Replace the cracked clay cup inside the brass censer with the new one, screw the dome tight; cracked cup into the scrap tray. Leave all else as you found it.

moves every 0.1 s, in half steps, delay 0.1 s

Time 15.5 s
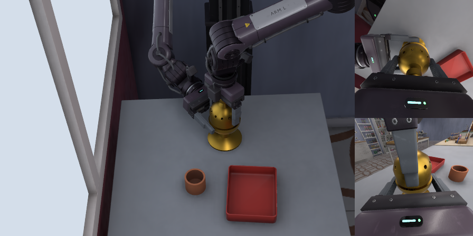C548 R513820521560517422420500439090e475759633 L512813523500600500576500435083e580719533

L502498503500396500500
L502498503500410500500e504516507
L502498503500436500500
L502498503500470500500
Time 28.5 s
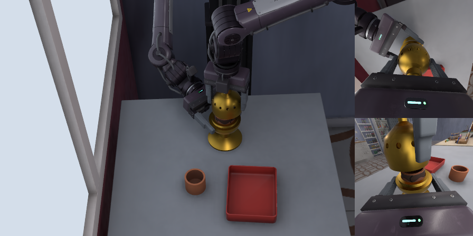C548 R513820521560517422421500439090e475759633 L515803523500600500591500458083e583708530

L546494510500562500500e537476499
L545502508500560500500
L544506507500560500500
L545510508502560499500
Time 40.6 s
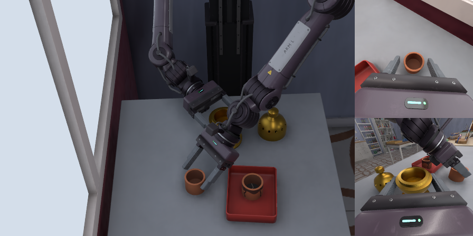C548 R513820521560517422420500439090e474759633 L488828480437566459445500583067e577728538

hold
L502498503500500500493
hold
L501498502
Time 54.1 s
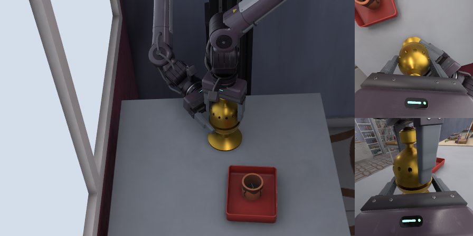C548 R513820521560517422420500439090e474759633 L512813523500600500423500564083e567693528

L500500504500610500500e496500500
L502500503500610500500e497504499
L502500503500610500500e500504500
L502500503500610500500e500504500
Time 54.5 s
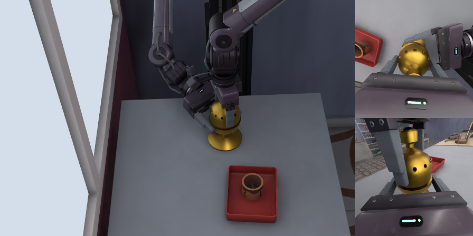C548 R513820521560517422420500439090e475759633 L512813523500600500486500599083e567693528

L502500503500610500500e500504500
L502500503500608500500e493500500
L501500502500596500500
L501500502500578500500
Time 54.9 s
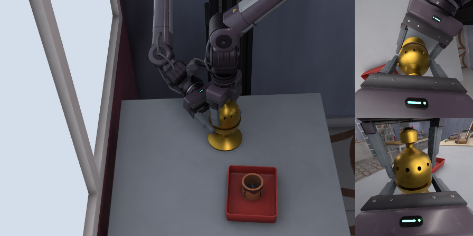C548 R513820521560517422420500439090e474759633 L512813523500600500564500577083e567693528

L501500502500546500500
hold
hold
L501498502500500500500
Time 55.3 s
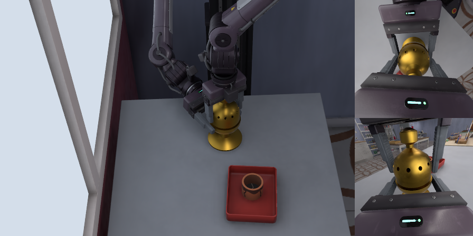C548 R513820521560517422420500439090e474759633 L512813523500600500588500548083e564690529

hold
hold
hold
L501498502500500500510
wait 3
L501498502500496500500
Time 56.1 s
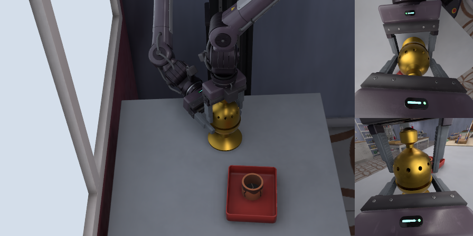C548 R513820521560517422420500439090e474759633 L512813523500600500588500548093e564690529

L501500502500462500500
L501500502500418500500
L501500502500396500500
L501500502500392500500
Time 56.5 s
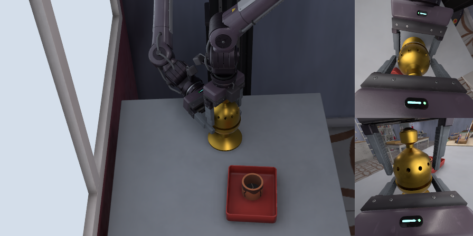C548 R513820521560517422420500439090e475759633 L512813523500600500569500572093e567693528

L501500502500392500500
L502498503500390500500
L502498503500390500500
L501500502499392498500
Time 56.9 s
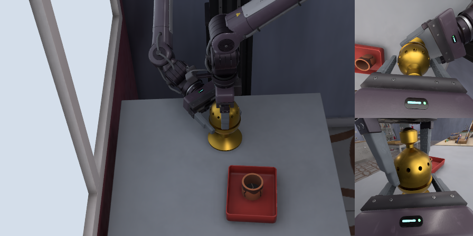C548 R513820521560517422420500439090e474759633 L512813523500600501483499598093e574704529

L501500502499392498500
L499498503500392500500
L499498503500390500500
L501498502500390500500
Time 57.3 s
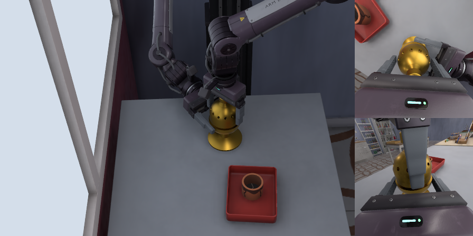C548 R513820521560517422420500439090e474759633 L512813523500600500421500562093e577710530

L501498502500392500500
L501498502499392498500e508526509
L501500502499392498500
L499500503500392500500e503512505
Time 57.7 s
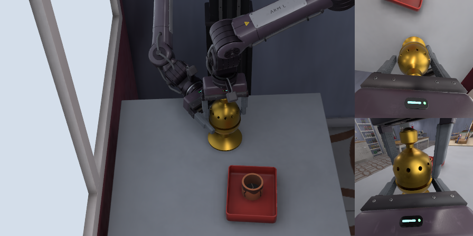C548 R513820521560517422420500439090e475759633 L512813523500600500404500473093e580718533

L501498502500392500500e501504502
L500498500500390500500e497498499
L501500502500390500500e497498499
L501498502500394500479e500500500
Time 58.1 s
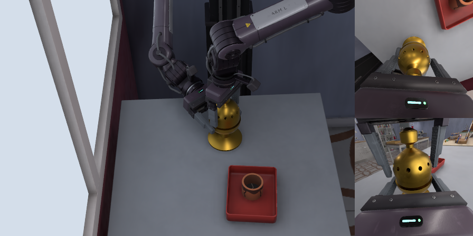C548 R513820521560517422420500439090e474759633 L512813523500600500456500410093e580719533

L502498503500430500500
L501498502500474500500
hold
hold
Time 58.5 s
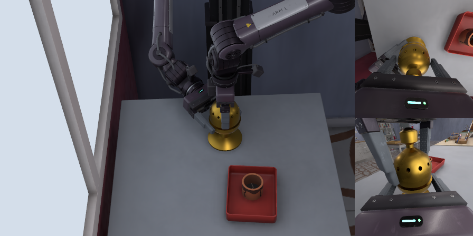C548 R513820521560517422420500439090e474759633 L512813523500600500496500400089e581719533

hold
L501498502500502500500
L501498502500526500500
L501498502500560500500
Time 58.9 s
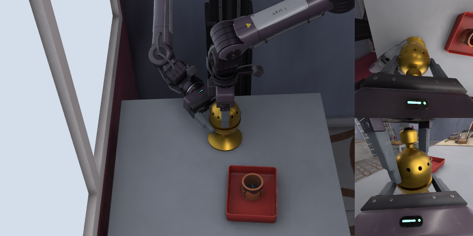C548 R513820521560517422420500439090e474759633 L512813523500600500488500401083e581719533

L499498503498588501500
L499498503498604501500e486466488
L499498503498610501500
L499498503498614501500
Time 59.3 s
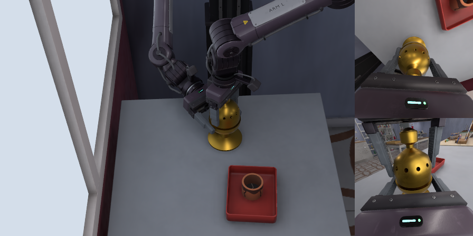C548 R513820521560517422420500440090e474759633 L512813523500600501431500428083e579714531

L499498503498614501500
L499498503498612501500
L501498502498612501500e479460492
L501498502498612501500
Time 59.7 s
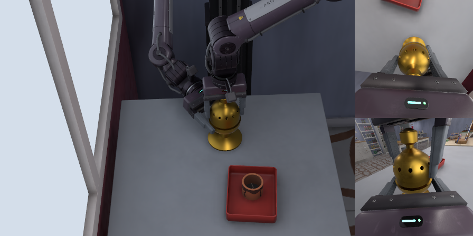C548 R513820521560517422420500440090e474759633 L512813523500600500400500505083e575707529

L501498502501614502500
L502498503501614502500
L502498503501612502500
L502498503501612502500
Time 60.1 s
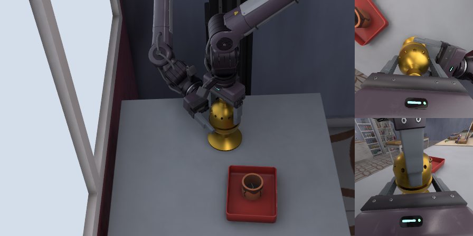C548 R513820521560517422420500440090e475759633 L512813523500600500440500580083e570698528

L502498503500614500500e482476501
L501498502500614500500e494492501
L501498502500612500500e500502500
L503498501500612500500e502506499
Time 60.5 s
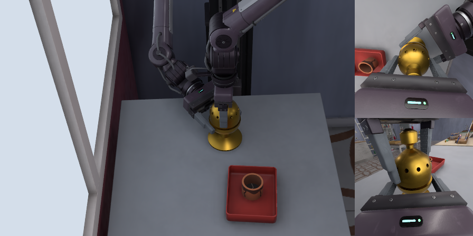C548 R513820521560517422420500440090e475759633 L512813523500600500522500597083e567693528

L503498501500612500500
L503498501500612500500e479476503
L503498501500602500500
L503498501499584498500
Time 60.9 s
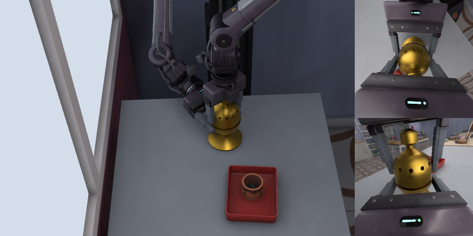C548 R513820521560517422420500440090e474759633 L512813523499600500588500548083e565691529

L503498501499552498500
L503498501500520500500
hold
hold
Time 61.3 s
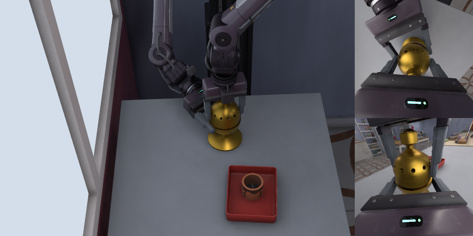C548 R513820521560517422420500440090e474759633 L512813523500600500599500517083e561687529

L503498501499500498511
hold
hold
hold
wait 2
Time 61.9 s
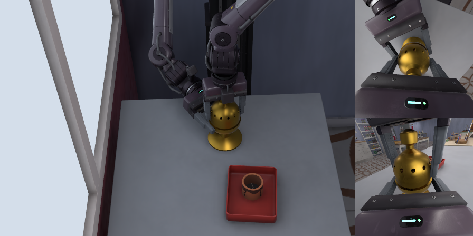C548 R513820521560517422420500440090e474759633 L512813523500600500599500517091e561687529

L499498503500480500500
L499500503500436500500
L501500502500400500500
L500500504500386500500
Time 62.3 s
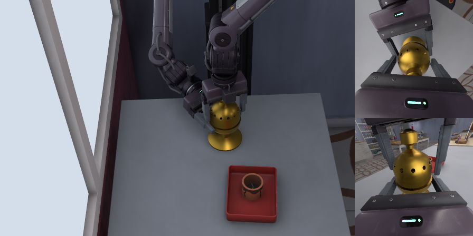C548 R513820521560517422420500440090e474759633 L512813523500600500592500539094e563689529

L501498502500384500500
L501498502500384500500
L501500502500386500500
L502500503500386500500
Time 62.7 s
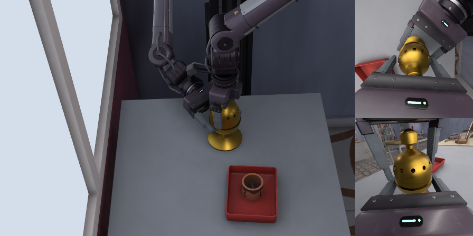C548 R513820521560517422420500440090e474759633 L512813523500600500529500596094e570698528

L499498503498384501500
L499498503500384500500
L501500502500386500500
L501500502499386498500
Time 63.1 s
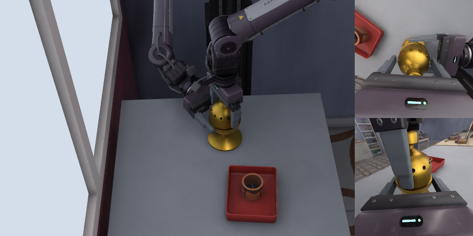C548 R513820521560517422420500440090e474759633 L512813523500600500444499583094e576707529

L501498502499386498500
L499498503500386500500
L499500503500384500500e510528508
L501500502500384500500
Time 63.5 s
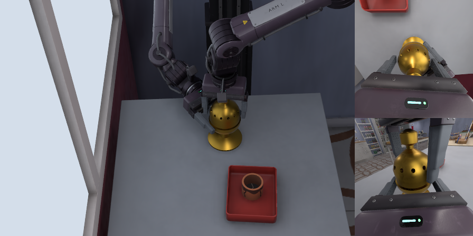C548 R513820521560517422420500440090e474759633 L512813523500600500401500511094e579715532

L501498502500386500500e504518507
L501498502500386500500e502506503
L501500502499386498500e497498499
L501500502500384500500e497500499
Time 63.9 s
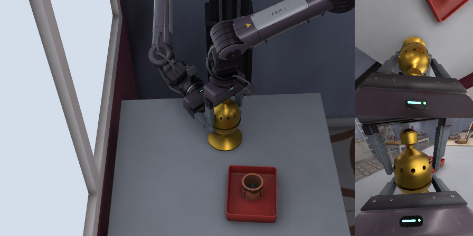C548 R513820521560517422420500440090e474759633 L512813523500600500429500430094e581719533

L499498503500402500478e497498499
L501498502500448500500
L501498502
hold
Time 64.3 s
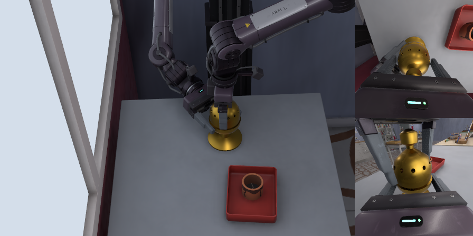C548 R513820521560517422420500440090e475759633 L512813523500600500489500401094e580719533

hold
hold
hold
hold
L501498502500512500500
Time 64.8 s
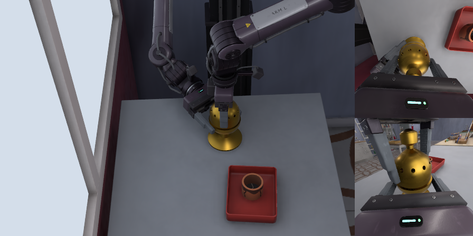C548 R513820521560517422420500440090e475759633 L512813523500600500488500401083e580719533

L501500502500542500500
L501500502500574500500
L501500502500596500500
L501500502500608500500e486464488
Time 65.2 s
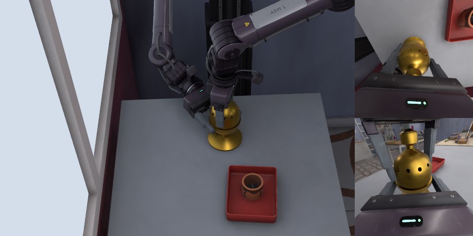C548 R513820521560517422420500440090e474759633 L512813523500600500458500409083e580717532

L501500502500612500500
L501500502500612500500
L501500502498612501500
L501500502498612501500
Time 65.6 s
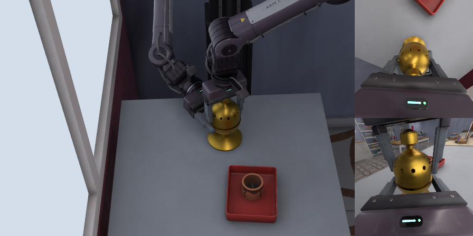C548 R513820521560517422420500440090e475759633 L512813523500600500405500470083e577709530

L501500502498612501500e480460493
L501500502498612501500
L501500502500612500500
L502500503500612500500
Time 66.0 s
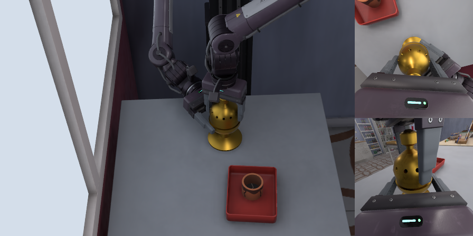C548 R513820521560517422420500440090e475759633 L512813523500600500415500553083e572701528

L502500503500612500500
L502500503500612500500e482476501
L501500502500612500500e492488502
L503500501500612500500e498498501
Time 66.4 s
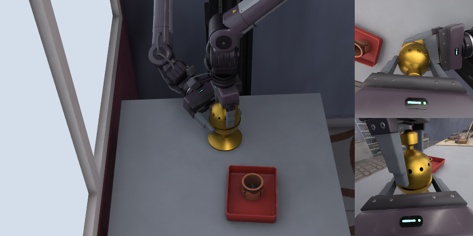C548 R513820521560517422420500440090e475759633 L512813523500600500485500599083e567694528

L503500501500610500500e503502501
L503500501500610500500e503500501
L501500502500612500500
L501500502500608500500
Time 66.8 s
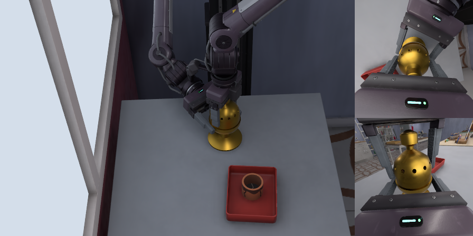C548 R513820521560517422420500440090e475759633 L512813523500600500572500569083e565692528

L501500502500594500500
L503500501500570500500
L503500501500534500500
hold
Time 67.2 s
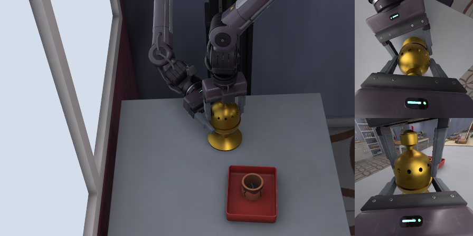C548 R513820521560517422420500440090e475759633 L512813523500600500599500514083e561687530

L503498501500500500500
hold
L501498502500500500510
hold
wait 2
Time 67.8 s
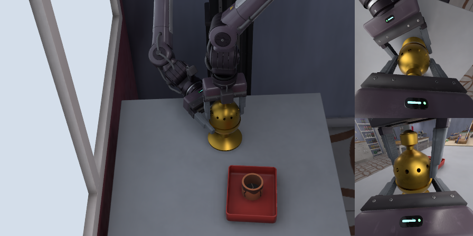C548 R513820521560517422420500440090e475759633 L512813523500600500599500513083e561687530

hold
L501500502
L501500502500482500500
L501500502500438500500
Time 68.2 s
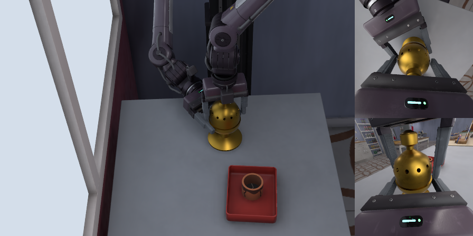C548 R513820521560517422420500440090e475759633 L512813523500600500599500515093e561687529

L501498502500402500500
L502498503500390500500
L501498502500386500500
L501500502500386500500
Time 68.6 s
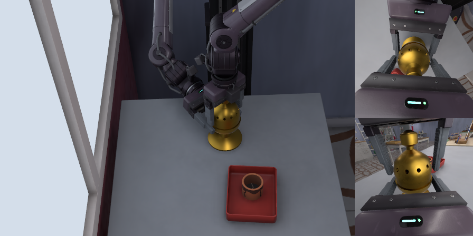C548 R513820521560517422420500440090e475759633 L512813523500600500564500577093e568695528

L501500502500388500500
L499498503500388500500
L499498503499388498500
L501500502499388498500
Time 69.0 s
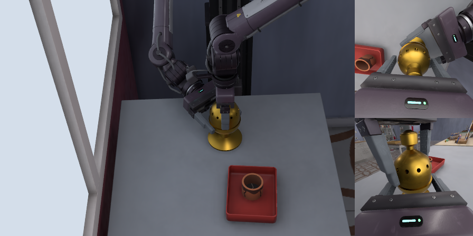C548 R513820521560517422420500440090e475759633 L512813523500600500494500600093e573702528

L501500502500388500500
L502500503500388500500
L500498504500388500500
L499498503500388500500
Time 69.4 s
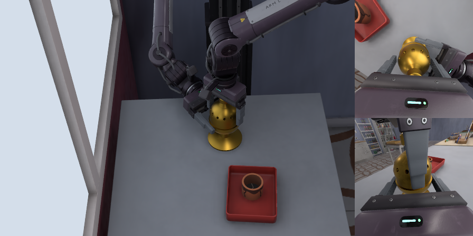C548 R513820521560517422420500440090e475759633 L512813523500600500414500551093e578712531

L501500502500386500500
L501500502500388500500e506526510
L499498503499388498500
L499498503499388498500e500512504
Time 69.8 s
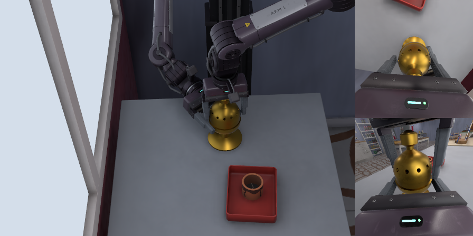C548 R513820521560517422420500440090e474759633 L512813523500600501402500478093e580718532

L501500502500388500500e501504502
L501498502500388500500e500500500
L501498502500386500500e500498500
L499498503500388500500e500500500
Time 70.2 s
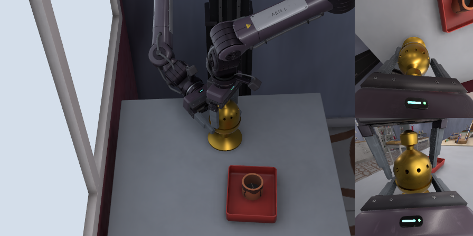C548 R513820521560517422420500440090e475759633 L512813523500600500453500412093e580720533

L501500502500406500487e498494497
L501500502500448500500
L501498502
hold
